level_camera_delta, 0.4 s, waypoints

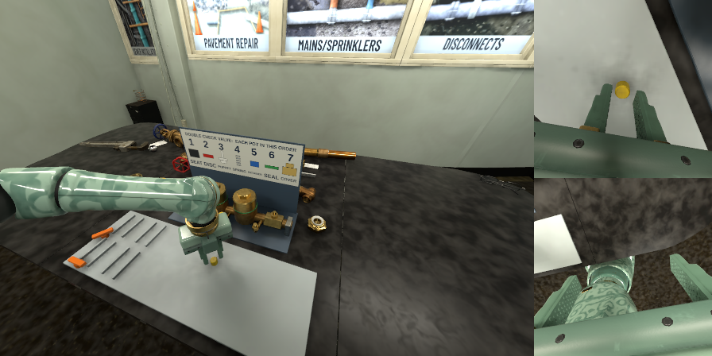R 304 92 93, 1 100 0, 94 0 -35, 110. L -143 459 282, -1 100 -1, 89 2 45, 28. Base. Head 6 36. Camera 499, 0 59 81, 100 0 0

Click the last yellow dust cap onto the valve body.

R500500500 L500522499500500500500 B500500500
